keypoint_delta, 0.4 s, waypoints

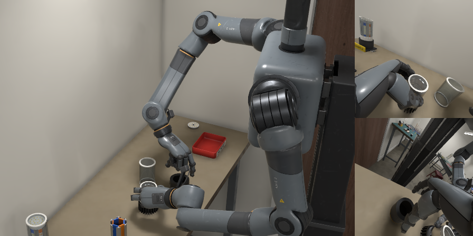R 36 1103 1560, 1 100 -2, 77 -2 -63, 56, tips 17 -3 124, 28 94 125, 6 44 75, -13 40 66. L -65 1124 1455, -15 56 81, 98 0 18, 49, tips 17 -13 124, 26 -79 124, 6 -78 124, -14 -42 57. Camera 1198, 1 50 87, 100 -3 0

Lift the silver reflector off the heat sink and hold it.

R487498489523501504477501495t500508498i499488489m500500500r500500500 L518479470485500497514500503t502477496i499513498m500512497r500501500
